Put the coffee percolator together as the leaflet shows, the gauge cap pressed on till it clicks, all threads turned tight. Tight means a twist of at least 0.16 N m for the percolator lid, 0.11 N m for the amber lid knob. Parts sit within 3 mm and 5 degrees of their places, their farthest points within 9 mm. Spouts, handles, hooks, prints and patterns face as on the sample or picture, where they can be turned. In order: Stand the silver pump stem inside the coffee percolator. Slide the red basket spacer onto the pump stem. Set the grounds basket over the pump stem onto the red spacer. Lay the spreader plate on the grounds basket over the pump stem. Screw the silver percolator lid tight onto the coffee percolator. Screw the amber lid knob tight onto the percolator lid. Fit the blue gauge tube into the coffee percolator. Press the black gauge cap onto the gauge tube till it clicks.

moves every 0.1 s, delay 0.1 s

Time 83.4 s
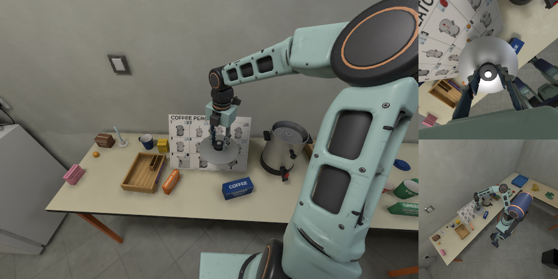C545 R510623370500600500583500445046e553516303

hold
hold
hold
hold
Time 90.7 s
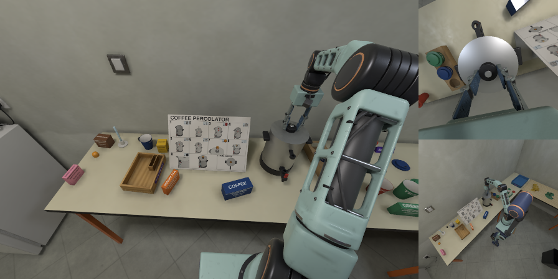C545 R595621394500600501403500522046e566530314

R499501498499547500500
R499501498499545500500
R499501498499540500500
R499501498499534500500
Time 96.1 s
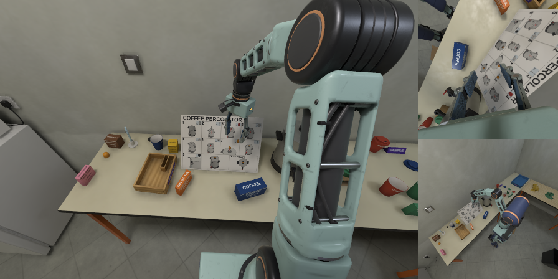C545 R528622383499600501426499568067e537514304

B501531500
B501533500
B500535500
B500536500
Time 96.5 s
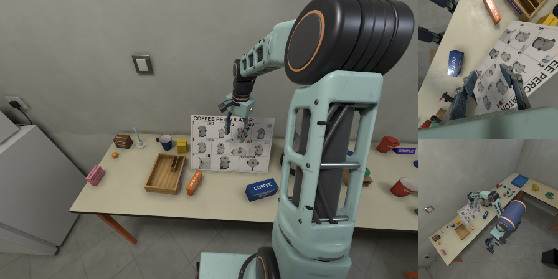C545 R528622383499600500426499568067e537514304

B501536500
B501537500
B500538500
B500539501
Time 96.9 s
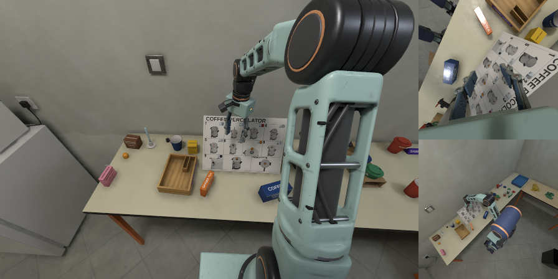C545 R528622383499600500426499568067e537514304

B500540501
B501540500
B501539500
B501539500
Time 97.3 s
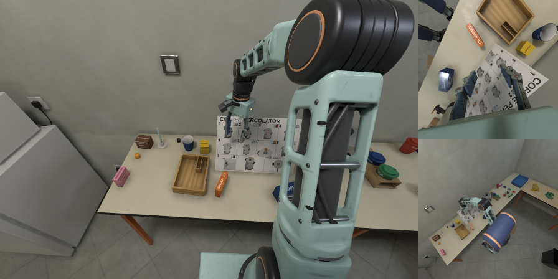C545 R528622383500600501426499568067e537514304

B500539500
B500538500
B500538501
B501537501
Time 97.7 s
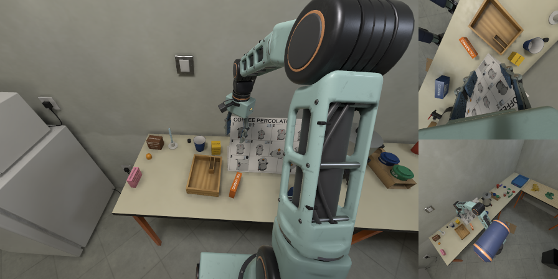C545 R528622383499600500426499568067e537514304

B501536500
B500535500
B500534500
B500533500
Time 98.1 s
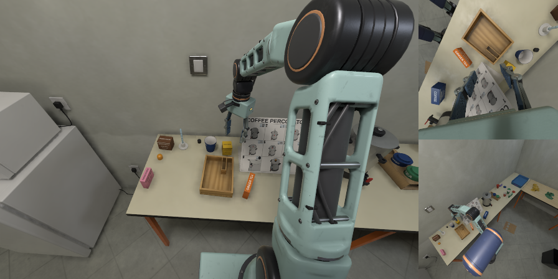C545 R528622383500600500426499568067e537514304

B501530500
B501528500
B500526500
B500525500
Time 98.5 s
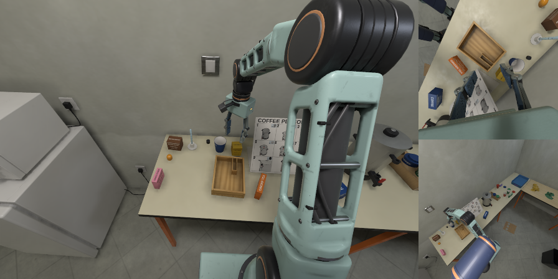C545 R528622383500600500426499568067e537514304

B500523500
B500520500
B500517501
B501515501
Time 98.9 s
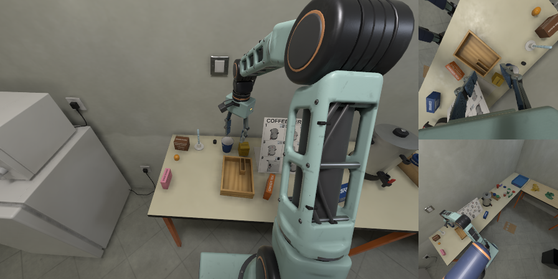C545 R529622383500600500426499568067e537514304

B501513500
B500511500
B500508500
B500506500
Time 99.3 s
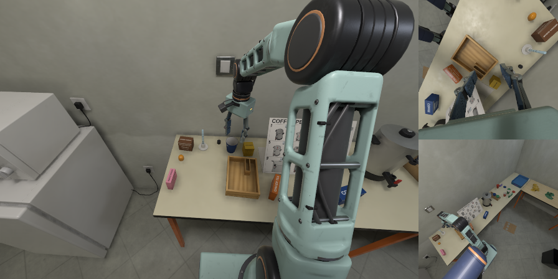C545 R529622383500600500426499568067e537514304

hold
hold
hold
hold
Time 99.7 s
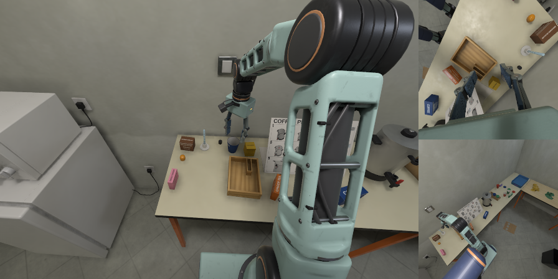C545 R528622383500600500426499568067e537514304

hold
R487508504500494500500
R474516507500488500500
R465521510500484500500
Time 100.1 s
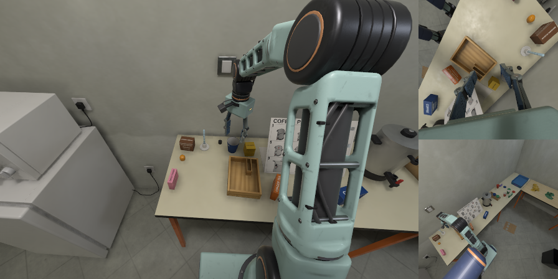C545 R526623384499600501424499565067e536515306

R463522510500482500500
R462523511500482500500
R461524511500481500500
R461524511501481500500
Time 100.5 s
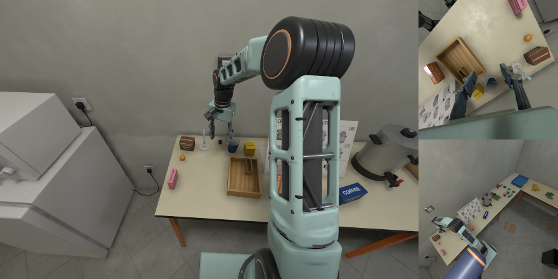C545 R511633388500600500410500544067e532522314

R461523511501482500500
R462523511500482500500
R462524511500482501500
R462524511501482501500
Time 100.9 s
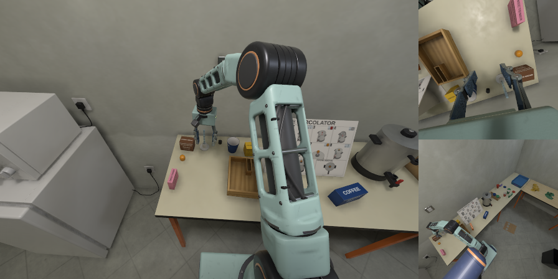C545 R493644393500600499401501516067e525532324

R462523510501482500500
R462525510501482500500
R464527510500481501500
R468527509500483501500
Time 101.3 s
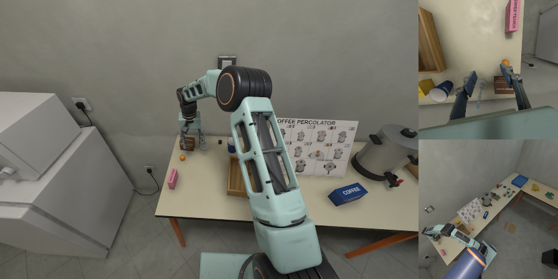C545 R477654398501600500401501488067e516545331

R473526508501485500500
R479525505501488500500
R486524504501491501500
R493519502501495501500
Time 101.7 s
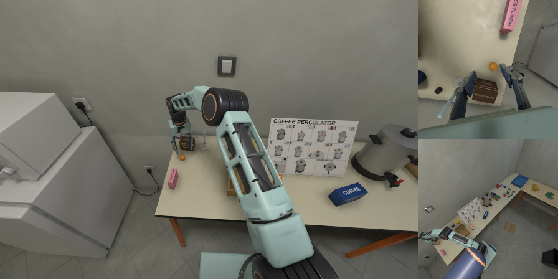C545 R465666401501600499406501466067e508559336

R498513501
R500507500
R500504500
hold
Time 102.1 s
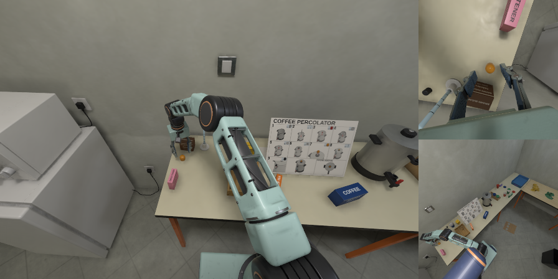C545 R463672402500600500408500461067e506563337

hold
hold
R497503503500500500487
R495507506
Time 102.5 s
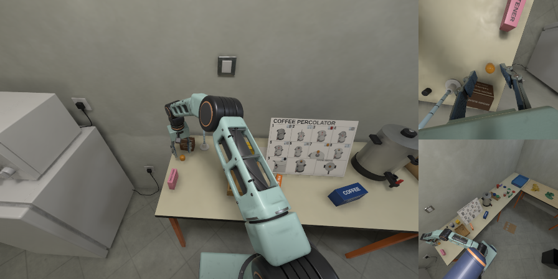C545 R463673402500600500408500462066e506563337

R495511505
R497513502
R499515500
R500517500
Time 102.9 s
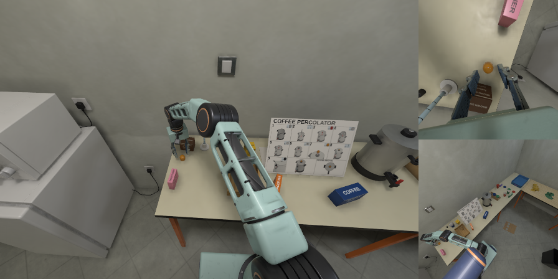C545 R461678404500600500408500462054e504569338

R501516501
R501515500
R500509500
hold
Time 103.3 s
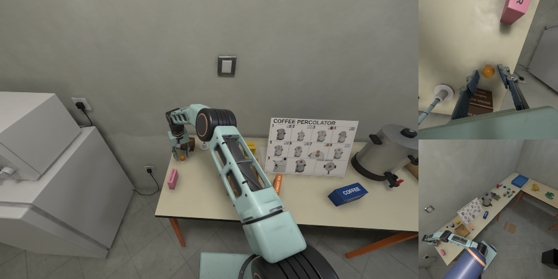C545 R461684404500600500408500462054e504574339

hold
R500500500500500500460
R500500500500500500460
R500500500500500500460
R500500500500500500460
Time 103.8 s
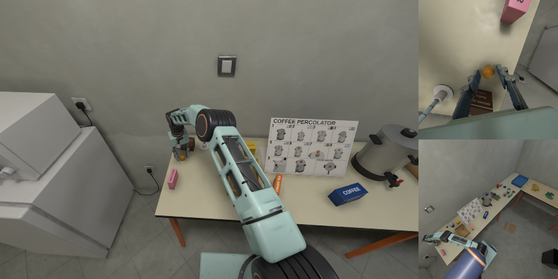C545 R461685404500600500408500461041e504574339

R500500500500500500465
hold
hold
hold
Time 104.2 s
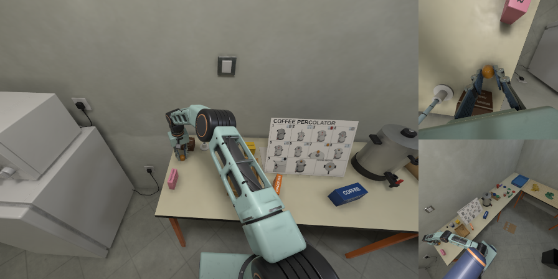C545 R461685404500600500408500461030e504574339

R502488500
R504477499500499500500
R508471497500496500500e513476499
R513472495499493500500
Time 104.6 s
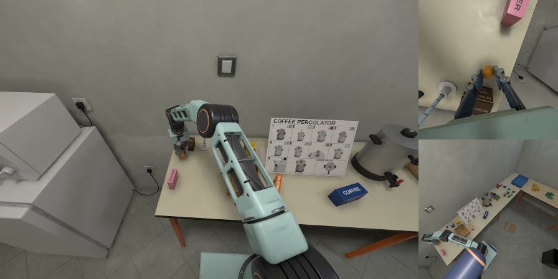C545 R462678403500600501408500460030e505570338

R520469494499489500500
R526466492499486500500
R529467491499486500500
R528472490499487500500
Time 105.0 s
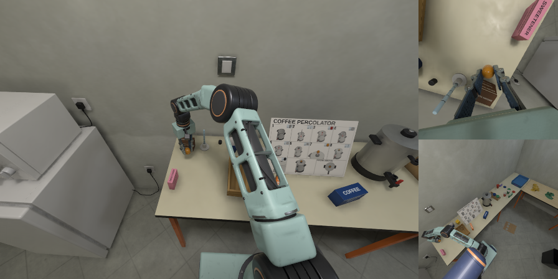C545 R472665400500600501417500445030e514556336

R531473490499486500500
R535472489500485500500
R539473487500484500500
R540474486499484500500
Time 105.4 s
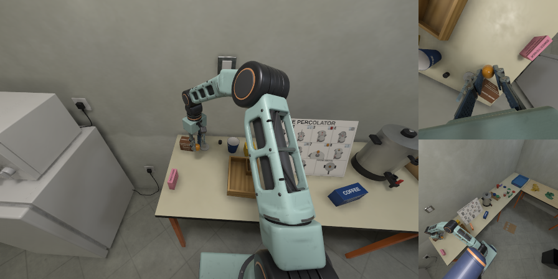C545 R486652395500600501431500428030e526542331

R542475486499483500500
R544475485499483500500
R545476485499483500500
R544476485499483499500
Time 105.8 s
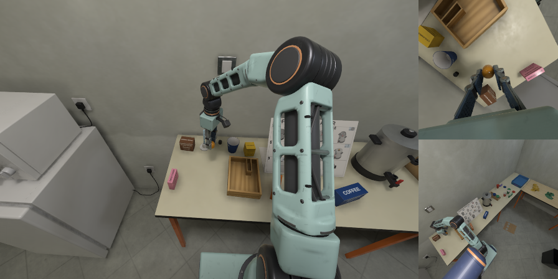C545 R505641389499600501451500413030e540530322

R545476486499482499500
R545476486499482500500
R540478488499485500500e524488477
R531483490499488500500
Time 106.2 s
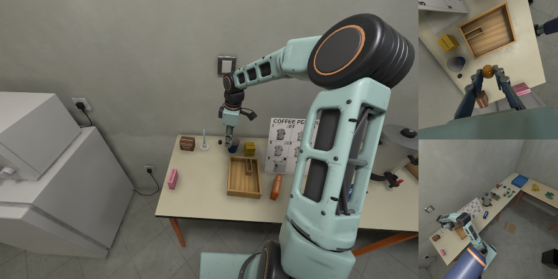C545 R524631382500600500476500403030e551521311

R517491494499493500500
hold
R500500500500500499500
hold
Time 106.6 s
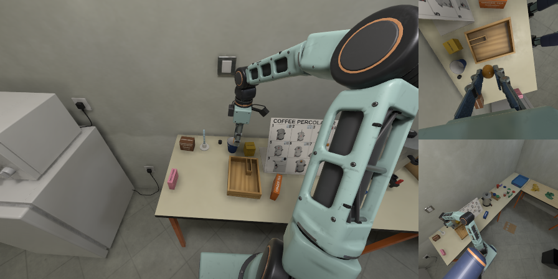C545 R531627380500600500485500401030e556519306

hold
B500498500
B500496500
B500493500
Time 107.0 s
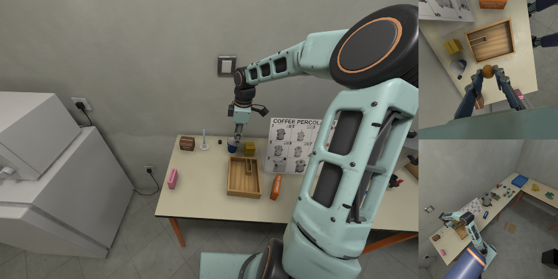C545 R531627380500600500485500401030e556519306

B500490500
B500487500
B500485500
B500483500
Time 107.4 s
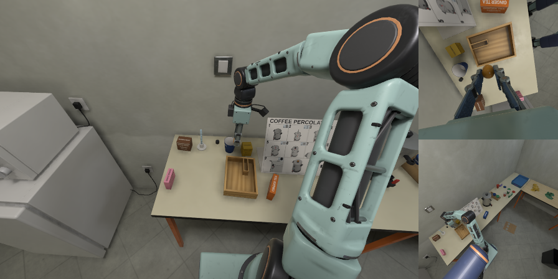C545 R531627380500600500485500401030e555519306

B500480500
B500477500
B500475500
B500473500
